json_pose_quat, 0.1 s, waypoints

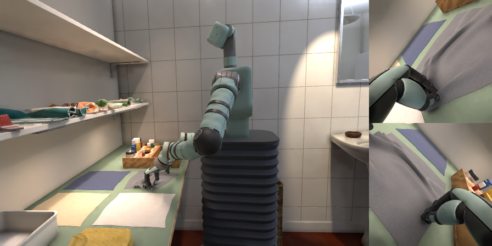R 339 53 13, 1 0 -100, 99 -10 1, 0, tips 13 45 103, 18 39 104, 5 42 105. L 364 246 12, 1 0 -100, -99 11 -1, 0, tips 14 -36 103, 17 -47 104, 4 -46 104. Base. Camera 14 1196 438, 19 -97 -14, -98 -19 -4
{"right": {"position": [0.339, 0.053, 0.013], "rotation": [0.005, 0.742, 0.670, 0.005], "gripper": 0.000, "thumb": [0.013, 0.045, 0.103], "index": [0.018, 0.039, 0.104], "middle": [0.005, 0.042, 0.105]}, "left": {"position": [0.364, 0.246, 0.012], "rotation": [0.004, -0.668, 0.744, -0.005], "gripper": 0.000, "thumb": [0.014, -0.036, 0.103], "index": [0.017, -0.047, 0.104], "middle": [0.004, -0.046, 0.104]}, "base": [0.000, 0.000, 0.000]}

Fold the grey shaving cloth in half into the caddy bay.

{"right": {"position": [0.339, 0.053, 0.019], "rotation": [0.004, 0.739, 0.674, 0.006], "thumb": [0.017, 0.070, 0.088], "index": [0.014, 0.020, 0.095], "middle": [0.004, 0.031, 0.099]}, "left": {"position": [0.364, 0.246, 0.011], "rotation": [0.003, -0.670, 0.743, -0.005], "thumb": [0.017, -0.062, 0.087], "index": [0.017, -0.028, 0.095], "middle": [0.004, -0.038, 0.100]}}
